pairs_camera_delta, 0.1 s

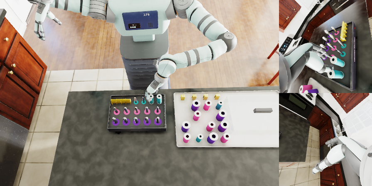R -371 -264 845, 10 47 88, -58 75 -34, 81, tips 13 -10 103, 18 89 104, 3 90 105. L 67 11 1030, 10 48 87, 71 -65 27, 33, tips 12 -17 104, 18 -62 105, 3 -63 105. Base. Camera 1046, -10 -47 -88

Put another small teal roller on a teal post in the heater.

R: position x=+0 y=+0 z=+0 | L: position x=+29 y=+19 z=-23 rotation rx=-0.5 ry=-2.6 rz=-4.8 grip=+1 thumb thumb_x=+0 thumb_y=+1 thumb_z=+0 index index_x=+0 index_y=+0 index_z=+0 middle middle_x=+0 middle_y=-1 middle_z=+0 | base forward=+0 left=+0 turn_left=+0.0
